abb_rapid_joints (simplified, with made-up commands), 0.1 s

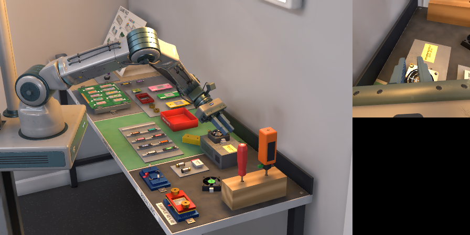R joints 8 66 46 96 65 -79 135, 691 85 95, 60 -56 -57, -68 -73 0, 22. Torso joints 586. Base. Camera 556 -1690 943, -2 91 -41, 100 1 -3
MoveAbsJ [8.4,66.0,45.8,95.7,65.5,-79.4,135.1], v10, fine, tool0;
g_MoveTo 22.3;
Set_torso [585.5];
Set_base [0.0,0.0,0.0];

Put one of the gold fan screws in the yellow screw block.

MoveAbsJ [8.5,66.0,45.8,95.9,65.5,-79.4,135.2], v10, fine, tool0;
g_MoveTo 6.3;
Set_base [-0.1,0.0,0.0];
